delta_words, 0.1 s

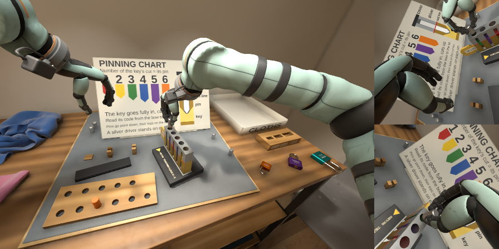R -30 233 353, 0 100 0, -61 0 79, 7, tips 13 29 104, 18 49 105, 3 48 106. L -197 177 310, -6 100 5, -47 2 -88, 36, tips 13 -15 105, 18 -64 105, 3 -64 106. Base. Head -16 17. Camera 374, 5 57 82, 100 -9 0

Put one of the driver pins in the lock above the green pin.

R down 1 tipaway 1 close 7t500505499i500496499m501498499 L right 0t500500500i500500500m500501500 B500500500
